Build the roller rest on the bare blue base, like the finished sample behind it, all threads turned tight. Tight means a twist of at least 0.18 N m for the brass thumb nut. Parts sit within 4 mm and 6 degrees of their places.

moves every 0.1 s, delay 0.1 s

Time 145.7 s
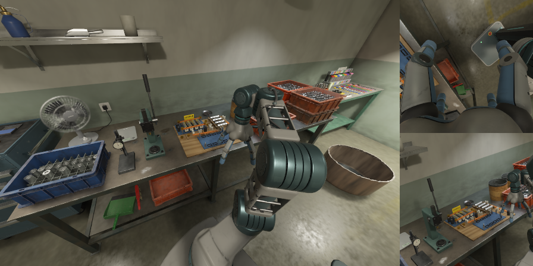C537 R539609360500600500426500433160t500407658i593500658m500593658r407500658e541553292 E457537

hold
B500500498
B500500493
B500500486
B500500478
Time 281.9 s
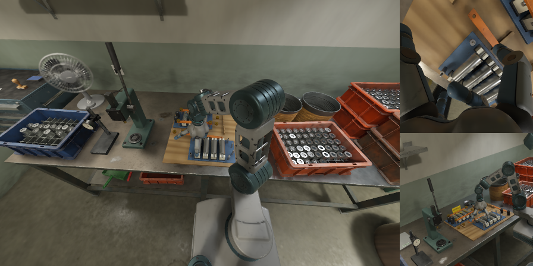C551 R496655362500600501600500492084t500374636i585500658m500477599r415500658e531550313 E504550

R497488510500480500500r511500500
R495491513500473501500t500527508i489500500m500538534r512500500
R493496515501469501500t500516502i489500500r512500500
R493499515501468501500t500513501i489500500r511500500
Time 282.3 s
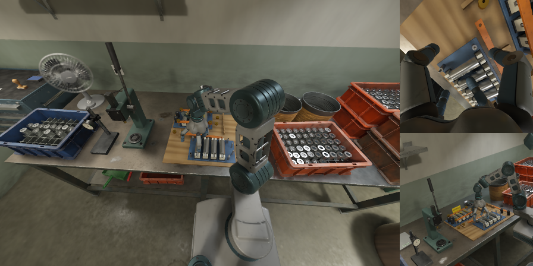C551 R494652366499600501597501523082t500418657i572500658m500519656r428500658e531551315 E504550

R494500514501468501500t500512500i489500500r511500500
R495500513501467501500t500511500i489500500r512500500
R495500513502467501500t500511500i488500500r512500500
R495500513502468501500t500512500i488500500r512500500
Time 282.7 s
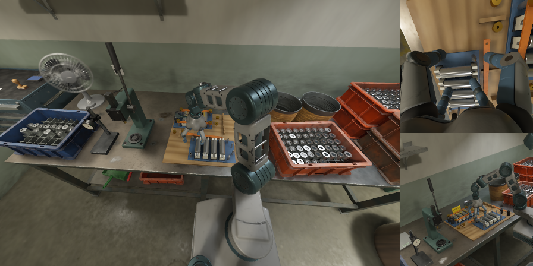C551 R491652372497600501575502566070t500433658i559500658m500522657r441500658e530553319 E504550

R495500513502468501500t500511500i488500500r512500500
R495500512502467501500t500511500i488500500r512500500
R495499512502467501500t500512500i488500500r512500500
R495499513502468501500t500512500i487500500r513500500
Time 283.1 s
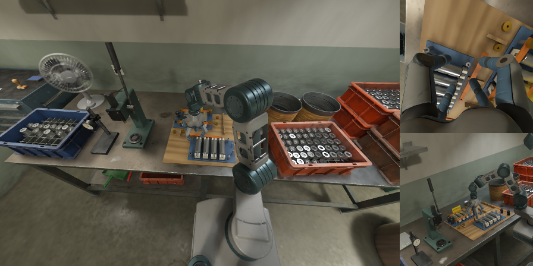C551 R489652378495600502536500593056t500447658i546500658m500522657r454500658e529555323 E504550

R495500514503468500500t500513500i487500500r513500500
R494500514503468500500t500513500i487500500r513500500
R493501514503468501500t500513500i487500500r513500500
R494507514503468501500t500513500i494500500r506500500
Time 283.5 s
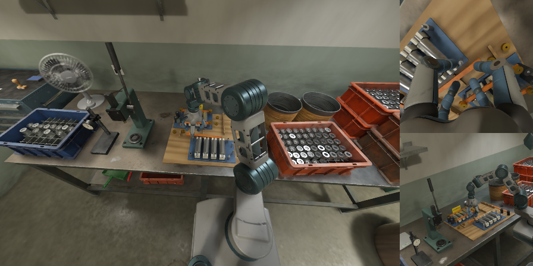C551 R487652383494600502495497600043t500461658i533500658m500522657r467500658e528557326 E504550

R495512513503470500500t500512499i494500499r506500499
R497510507502481500500t500508497i487500495m500489495r513500495
R499506502t500504500i497500500m500501500r503500500
Rt500507497i489500495m500490495r511500495
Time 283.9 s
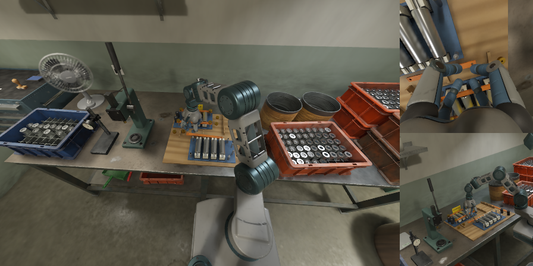C551 R485655388492600503456494589023t500476656i520500656m500519656r480500656e527561331 E504550

R501501500t500500501i504500502m500506502r496500502
hold
R500500500t500497502
hold
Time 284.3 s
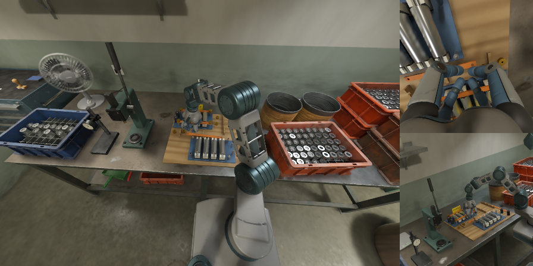C551 R485656388492600503456493590023t500478656i520500656m500520656r480500656e527561331 E504550

Rm500501501
hold
hold
R501509500500493500500
R501518501500486500500
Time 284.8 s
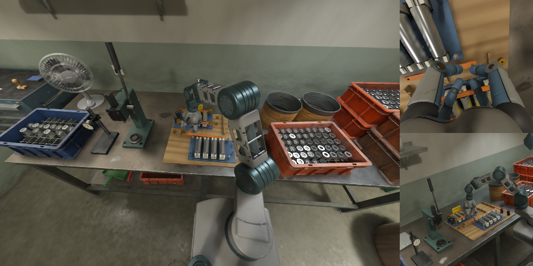C551 R485656388492600503456493590027t500477657i522500657m500523658r477500657e526561331 E504550

R501522501499483500500
R500520500500484501500
R500517500500490501500
R500512500e501507505
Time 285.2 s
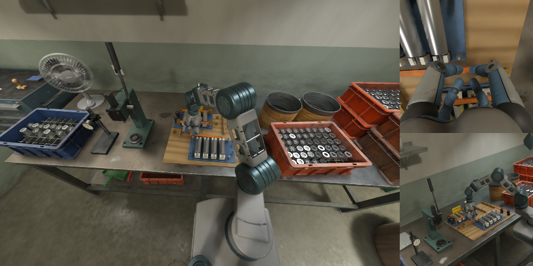C551 R485664388491600501438494578027t500477657i522500657m500523658r477500657e526564335 E504550

R500507500
hold
hold
hold
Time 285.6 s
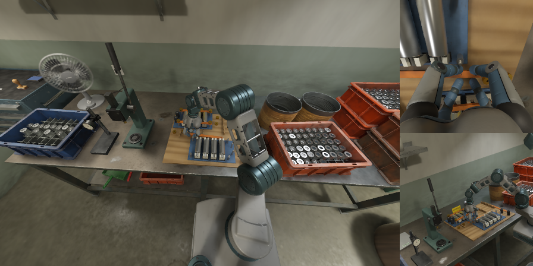C551 R485668388491600500435494576027t500477657i522500657m500523658r477500657e526567336 E504550

Rt500505500i495500500m500494500r505500500
hold
Rt500505500i495500500
Rt500505500i495500500m500494500r505500500
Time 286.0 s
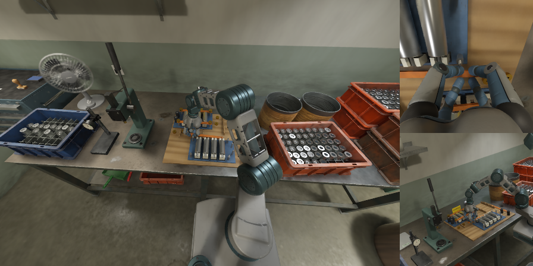C551 R485668388490600500435494576019t500481658i519500657m500519658r481500657e526566336 E504550

Rt500505500i495500500m500494500r505500500
Rt500501499i498500499m500498499r501500499
Rt500512493i481500489m500480488r519500489
Rt500524484i465500474m500464473r535500475
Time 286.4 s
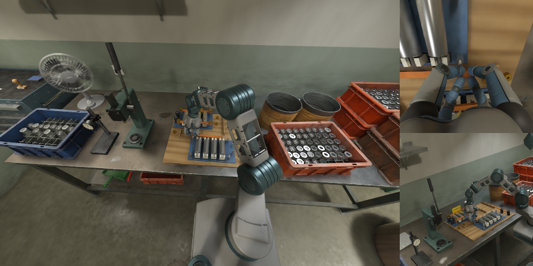C551 R485668388490600500435494576016t500482658i518500658m500518658r482500658e526566336 E504550

Rt500532477i455500461m500454460r545500462
R500498500i455500462m500454461
R500496500
R500494500500500499500
R500491500
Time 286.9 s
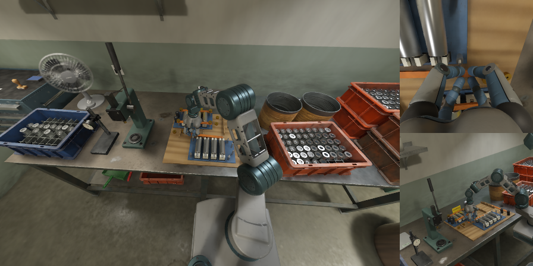C551 R485667388490600500435493576016t500483657i518500658m500517658r482500658e526566336 E504550

R500489500500500498500
R500486500500500496500
R500485500500500495500
R499485500500500496500
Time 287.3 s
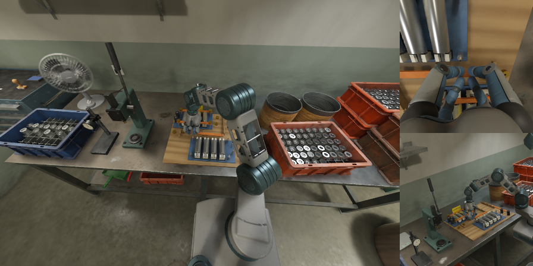C551 R485662388494600500435496576016t500483657i518500658m500517658r482500658e525565334 E504550

R500486500500500496500
R500488500500500496500
R499490499499500497500
R500492500
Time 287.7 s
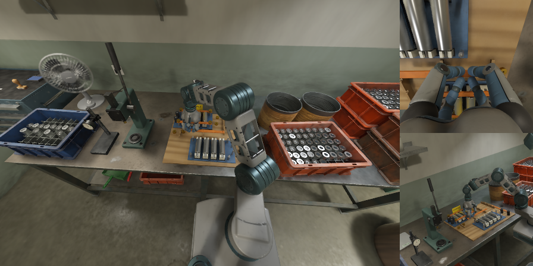C551 R485656388499600500435499576016t500483657i518500658m500517658r482500658e523564333 E504550

R501495500500500499500
R500497500
R499498499500500499500
hold
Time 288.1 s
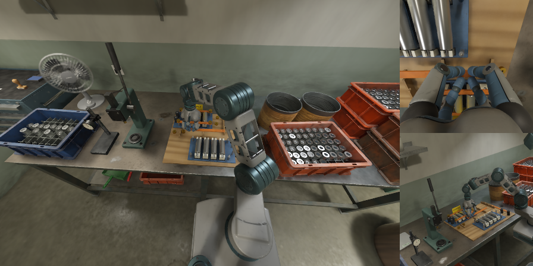C551 R485655388500600500435500576016t500483657i518500658m500517658r482500658e523563333 E504550

hold
R508497490
R516496480
R521499474500501500500
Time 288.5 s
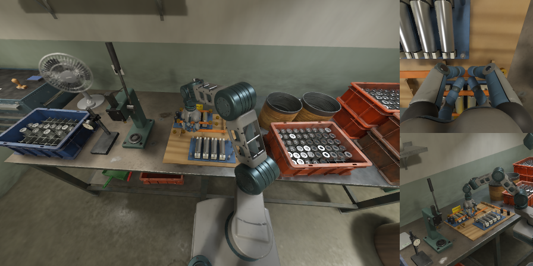C551 R488654384500600500435500576016t500483657i518500658m500517658r482500658e527561329 E504550

R519504476
R511506485
R504504494
hold
